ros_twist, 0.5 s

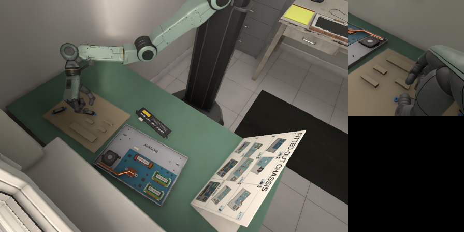R 687 -298 52, -7 42 -90, 98 22 2, 10, tips 22 36 129, 24 77 130, 8 52 89, -13 48 79. Base. Camera 990 292 836, -52 -24 -82, -51 86 7

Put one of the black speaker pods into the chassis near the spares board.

twist: {linear: {x: -0.008, y: -0.038, z: -0.027}, angular: {x: 0.00, y: 0.01, z: 0.03}}
gripper: {position: 0.009}
thumb: {thumb_x: 0.000, thumb_y: 0.000, thumb_z: 0.000}
index: {index_x: 0.000, index_y: 0.000, index_z: 0.000}
middle: {middle_x: 0.000, middle_y: 0.000, middle_z: 0.000}
ring: {ring_x: 0.000, ring_y: 0.000, ring_z: 0.000}
cmd_vel: {linear: {x: 0.000, y: 0.000}, angular: {z: 0.000}}
